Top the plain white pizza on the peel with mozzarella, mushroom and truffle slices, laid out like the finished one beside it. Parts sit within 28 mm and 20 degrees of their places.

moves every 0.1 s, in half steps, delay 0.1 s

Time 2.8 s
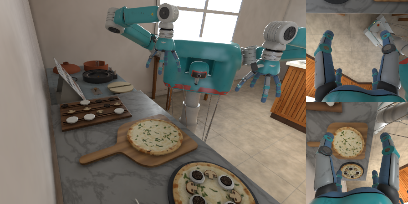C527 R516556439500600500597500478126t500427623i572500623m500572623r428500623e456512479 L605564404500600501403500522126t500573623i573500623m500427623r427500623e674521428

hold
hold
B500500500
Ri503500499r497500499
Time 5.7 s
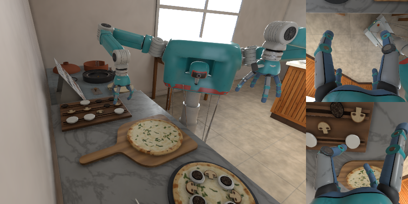C527 R465605458501600500598499478062t500460623i594500611m500535623r406500611e432532520 L606564404500600501403500522126t500573623i573500623m500427623r427500623e673521428

R488508505i503500497r497500497
Ri503500497r497500497
Ri502500498r498500498
R502498501i502500498r498500498
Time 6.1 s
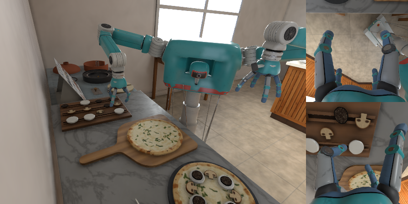C527 R462609459500600500598500478065t500460623i593500611m500539623r407500611e431532522 L606564404500600501403500522126t500573623i573500623m500427623r427500623e673521428

hold
Ri502500498r498500498
Ri502500498r498500498
Ri502500498r498500498
R501494503i502500498r498500498
Ri504500496r496500496
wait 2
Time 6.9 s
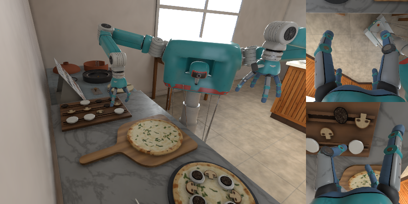C527 R462608459500600500598500478065t500460623i591500613m500539623r409500613e432532522 L606564404500600501403500522126t500573623i573500623m500427623r427500623e673521428

R497518501
R496538498
R496546498
R498544499
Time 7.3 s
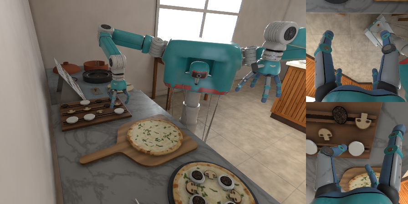C527 R462613459500600500597500478065t500460623i592500612m500539623r408500612e431534521 L606564404500600501403500522126t500573623i573500623m500427623r427500623e673521428

R498544499499500502500
R498540499
R500530500e501508485
R501516503
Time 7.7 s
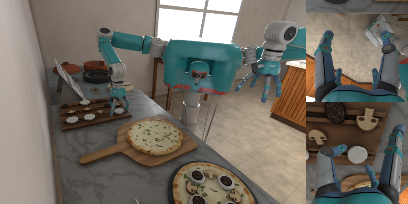C527 R461622458500600500598500478065t500460623i592500612m500539623r408500612e431538517 L606564404500600501403500522126t500573623i573500623m500427623r427500623e673521428

R499504502
hold
hold
R502498501t500504500m500496500
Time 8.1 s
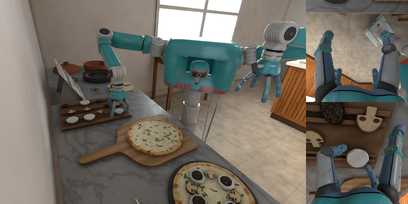C527 R461625458500600500598500478065t500460623i592500612m500539623r408500612e431538516 L606564404500600501403500522126t500573623i573500623m500427623r427500623e674521428

Rt500512500m500488500
Rt500512500m500488500
Rt500504500m500497500
Rt500501499i503500498m500496499r497500498
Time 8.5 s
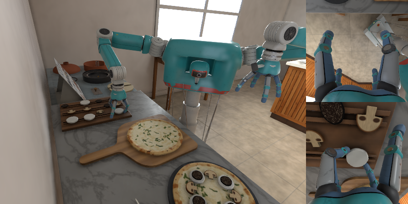C527 R461625458500600500597500478050t500469624i592500612m500532624r408500612e431538516 L606564404500600501403500522126t500573623i573500623m500427623r427500623e674521428

Ri502500499r498500499
Rt500505499m500493499
Ri499500501m500494499r501500501
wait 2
R499486502
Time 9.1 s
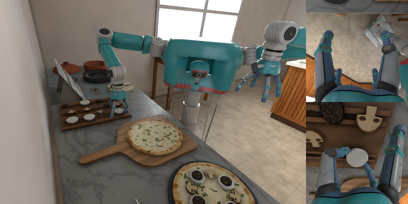C527 R461625458500600500597500478049t500469623i592500612m500532623r408500612e431538516 L606564404500600501403500522126t500573623i573500623m500427623r427500623e674521428

R502470501
R511450492
R523440480
R542446460
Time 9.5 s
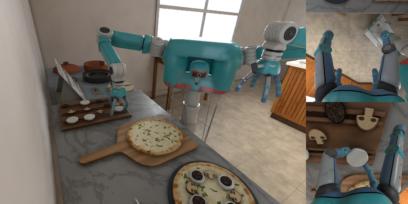C527 R462620457500600500597500478049t500469623i592500612m500532623r408500612e431536517 L606564404500600501403500522126t500573623i573500623m500427623r427500623e674521428

R560462440
R570480430
R573492429
R574496429e539516406
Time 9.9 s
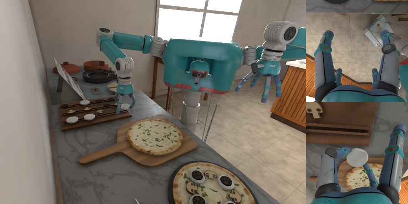C527 R474611446500600500597500478049t500469623i592500612m500532623r408500612e434537504 L606564404500600501403500522126t500573623i573500623m500427623r427500623e674521428

R573496429e543512412
R572496430e551516414
R573496429e555514420
R574500431e563512422
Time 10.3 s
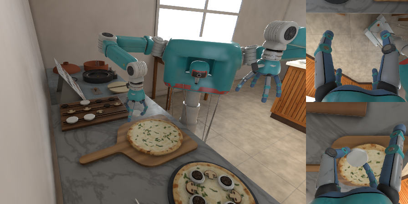C527 R489611430500600500598500478049t500469623i592500612m500532623r408500612e443541484 L606564404500600500403500522126t500573623i573500623m500427623r427500623e674521428

R573496429
R572496430
R572496430
R574500431
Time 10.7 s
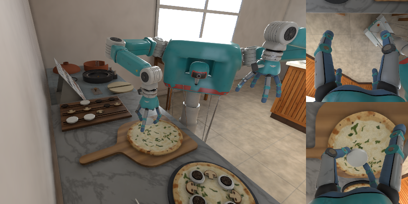C527 R505611414499600500597501478049t500469623i592500612m500532623r408500612e458544468 L606564404500600501403500522126t500573623i573500623m500427623r427500623e673521428

R570504434
R553510450
R533514469
R513512486
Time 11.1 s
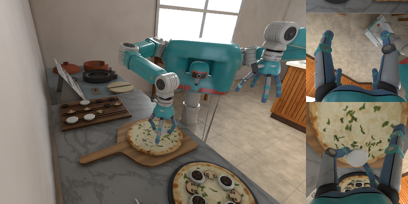C527 R519613400499600500598501478049t500469623i592500612m500532623r408500612e475547457 L606564404500600501403500522126t500573623i573500623m500427623r427500623e673521428

R504506497
R500502500
hold
hold
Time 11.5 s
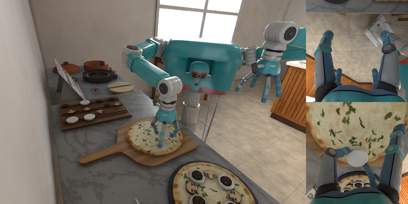C527 R521615398499600500597501478049t500469623i592500612m500532623r408500612e478549456 L606564404500600501403500522126t500573623i573500623m500427623r427500623e673521428

hold
R503512504
R505528504
R505536503501500498500
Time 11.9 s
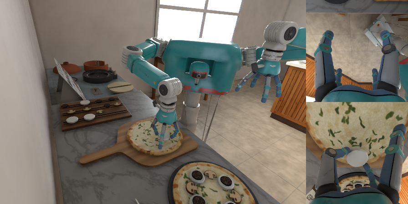C527 R522618398499600500598501478049t500469623i592500612m500532623r408500612e478550456 L606564404500600501403500522126t500573623i573500623m500427623r427500623e673521428

R505534503e507516499
R505524503
R503512504t500503499m500496499
R501506503t500501500m500499500
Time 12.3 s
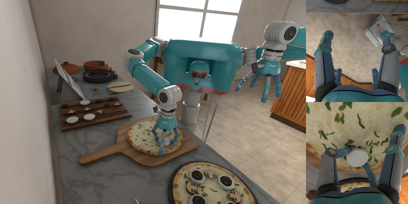C527 R523624398500600500598500478049t500469623i592500612m500532623r408500612e479553455 L606564404500600501403500522126t500573623i573500623m500427623r427500623e673521428

Rt500499500m500501500
Rt500498500m500502500
Rt500497500m500504500
Rt500496500m500505500
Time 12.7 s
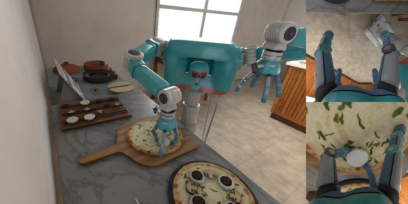C527 R523625398500600500598500478052t500467624i592500612m500533623r408500612e479554455 L606564404500600501403500522126t500573623i573500623m500427623r427500623e673521428

Rt500495500i502500498m500506500r498500498
Rt500497500i503500497m500505500r497500497
Ri503500497m500504500r497500497
hold
hold
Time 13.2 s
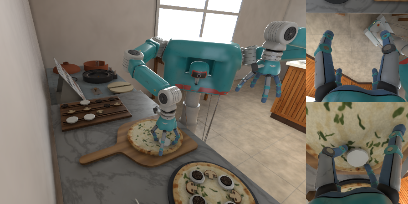C527 R523625398500600500598500478063t500463624i592500612m500539623r408500612e479554455 L606564404500600501403500522126t500573623i573500623m500427623r427500623e673521428

Ri506500495
R499494502
R499484502i503500497m500500499
R499472502i502500498m500498500
R490452506
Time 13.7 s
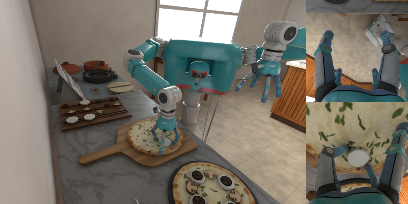C527 R522624398500600500598500478063t500463624i596500609m500540623r408500612e479553455 L606564404500600501403500522126t500573623i573500623m500427623r427500623e673521428

R473438514t500498499i503500497m500501500
R442446527m500501500
R415464538t500498500e422472542
R400482545i502500498e416476553
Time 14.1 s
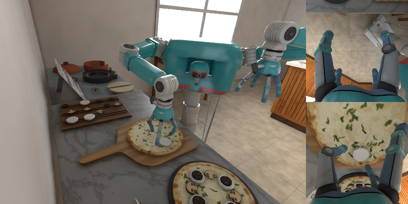C527 R516613401500600500597500478064t500462623i594500610m500539623r408500612e471547459 L606564404500600501403499522126t500573623i573500623m500427623r427500623e673521428

R400492545
R400496545
R398498544
R398498544
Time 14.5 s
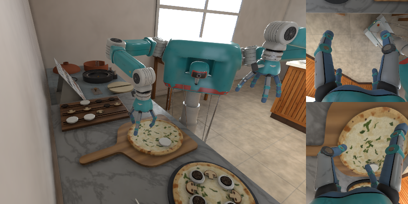C527 R494611411500600500597500478065t500460623i594500611m500539623r408500612e454544471 L606564404500600501403499522126t500573623i573500623m500427623r427500623e673521428

R400496545
R400496545e452488566
R400498545e459484565
R398498544
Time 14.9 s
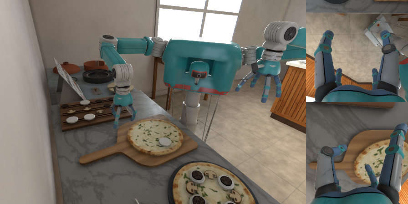C527 R472611420500600500597500478065t500460623i594500611m500539623r408500612e442542486 L606564404500600501403499522126t500573623i573500623m500427623r427500623e674521428

R398498546
R398494544
R400498545
R403496544
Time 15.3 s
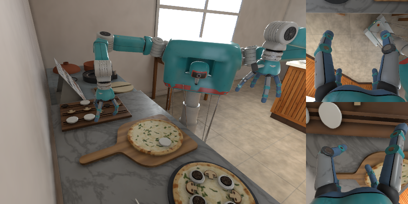C527 R450611429500600500597500478065t500460623i594500611m500539623r408500612e435540499 L606564404500600501403500522126t500573623i573500623m500427623r427500623e673521428

R409496540
R427498531
R449498522
R473496514
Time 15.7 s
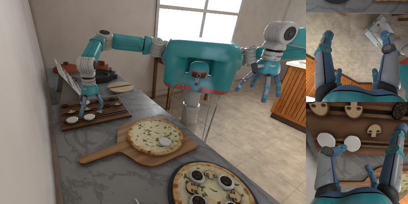C527 R430611438500600500597500478065t500460623i594500611m500539623r408500612e433539509 L606564404500600501403500522126t500573623i573500623m500427623r427500623e673521428

R488496505
hold
hold
hold
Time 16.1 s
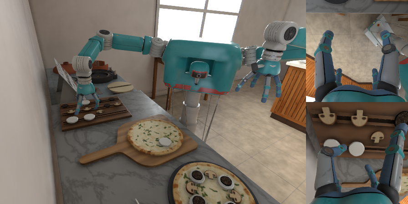C527 R426611439500600500597500478065t500460623i594500611m500539623r408500612e432539510 L606564404500600501403500522126t500573623i573500623m500427623r427500623e673521428

R500526500e502504492
R499552497
R497558496
R499552497
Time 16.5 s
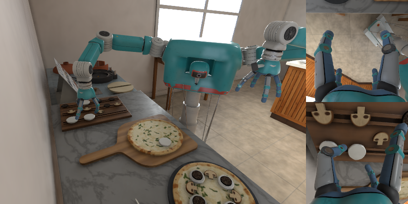C527 R426619439500600500597500478065t500460623i594500611m500539623r408500612e432541508 L606564404500600501403500522126t500573623i573500623m500427623r427500623e674521428

R500534500
R501518503
R499504502
hold
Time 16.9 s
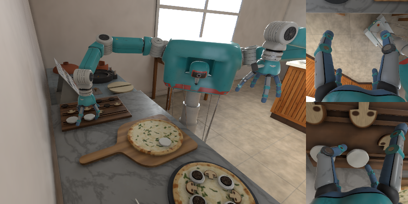C527 R426626438500600500598500478065t500460623i594500611m500539623r408500612e433545506 L606564404500600501403500522126t500573623i573500623m500427623r427500623e674521428

hold
Rt500509500m500492500r496500496
Rt500512500m500488500
Rt500513500m500488500
Rt500503499i502500498m500496499
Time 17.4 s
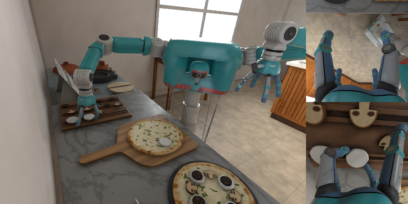C527 R426626438500600500597500478051t500469624i594500611m500533623r408500612e433545506 L606564404500600501403500522126t500573623i573500623m500427623r427500623e674521428

Rt500502498i501500499m500496498r498500498
Ri499500500r499500499
Rt500505499m500494499
Ri499500500r499500499
hold
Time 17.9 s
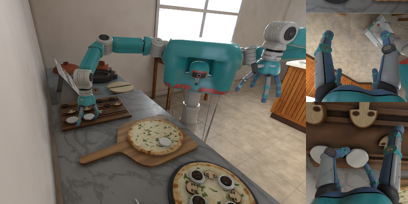C527 R426626438500600500597500478049t500470623i590500614m500532623r410500614e433545506 L606564404500600501403500522126t500573623i573500623m500427623r427500623e674521428

hold
hold
R500486500
R502472501
R513452500
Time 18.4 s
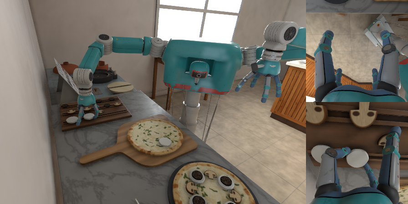C527 R426624438500600500597500478049t500470623i588500615m500532623r411500614e433545506 L606564404500600501403500522126t500573623i573500623m500427623r427500623e674521428

R532438498
R563444493
R590462488
R607480486e508488479
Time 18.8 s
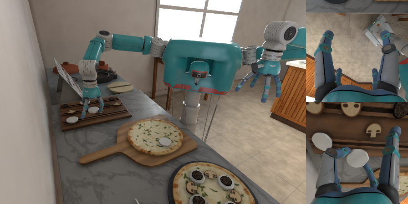C527 R436614437500600500597500478049t500470623i588500615m500532623r411500614e433540508 L606564404500600501403500522126t500573623i573500623m500427623r427500623e673521428

R610492485e512492466
R612496485
R612498485
R612498485
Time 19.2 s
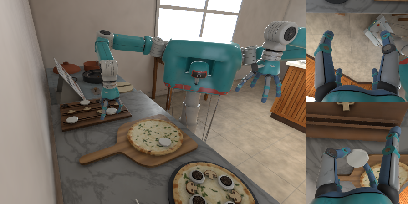C527 R460612433500600500597500478049t500470623i588500615m500532623r411500614e435539501 L606564404500600501403500522126t500573623i573500623m500427623r427500623e673521428

R610498485
R610498485
R610498485
R612498485e547504432
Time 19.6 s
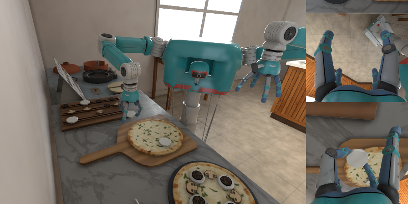C527 R484612430500600500597500478049t500470623i588500615m500532623r411500615e440542489 L606564404500600501403500522126t500573623i573500623m500427623r427500623e673521428

R612498485
R612498485
R610498485
R605506485
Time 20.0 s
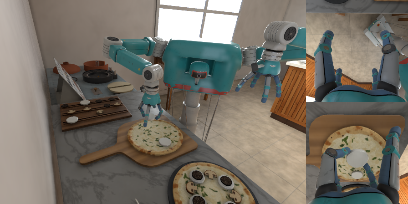C527 R508612426500600500597500478049t500470623i588500615m500532623r411500615e451543474 L606564404500600501403500522126t500573623i573500623m500427623r427500623e673521428

R596516487
R565526494
R532530498
R509524500
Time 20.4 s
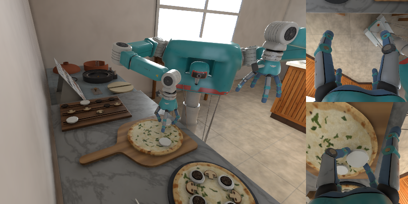C527 R526617424500600500597500478049t500470623i588500615m500532623r411500614e464548463 L606564404500600501403500522126t500573623i573500623m500427623r427500623e673521428

R502512501
hold
hold
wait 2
R501510503499500502500
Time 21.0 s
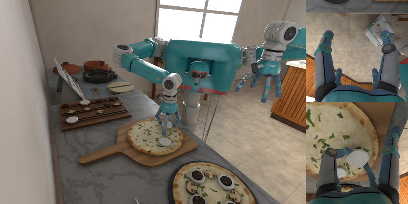C527 R526620423501600500597499478049t500470623i588500615m500532623r411500614e466550462 L606564404500600501403500522126t500573623i573500623m500427623r427500623e673521428

R503524504
R503524504
R501512503t500502500i503500498m500496499r498500499
R501504503t500501500i501500499m500498500r499500500
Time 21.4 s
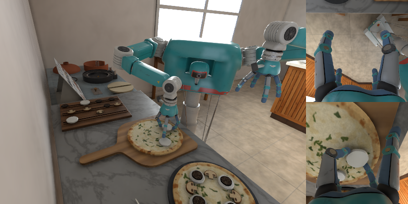C527 R527624424500600500597500478049t500470623i588500615m500532623r411500614e466552462 L606564404500600501403500522126t500573623i573500623m500427623r427500623e673521428

Rt500499500i501500500m500501500
Rt500498500i499500501m500502500
Rt500497500m500504500
Rt500496500m500505500
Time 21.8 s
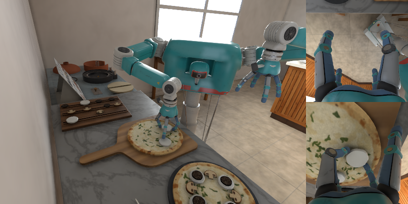C527 R527625424500600500597500478051t500468624i589500615m500533623r411500615e466553462 L606564404500600501403500522126t500573623i573500623m500427623r427500623e673521428

Rt500495500i504500497m500506500r496500497
Ri505500496m500506500
Ri507500495r494500495
Ri504500497m500502500
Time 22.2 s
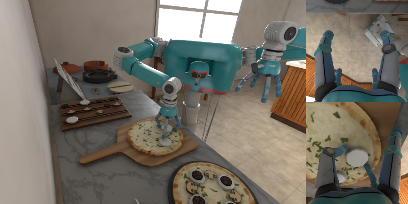C527 R527625424500600500597500478061t500463624i591500614m500538623r409500613e466553462 L606564404500600501403500522126t500573623i573500623m500427623r427500623e673521428

Rt500500499i504500496m500500499r496500497
Rm500499500
R502494501m500498500r498500498
R502484501e501484498
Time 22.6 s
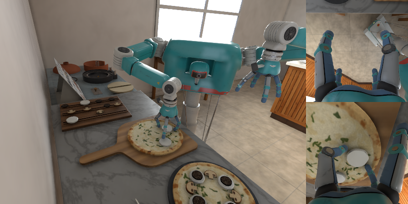C527 R527625424500600500597500478063t500463623i595500610m500539623r405500610e466553462 L606564404500600501403500522126t500573623i573500623m500427623r427500623e673521428

R498472504
R485456508
R468444516500502500500t500498500m500502500
R439450530
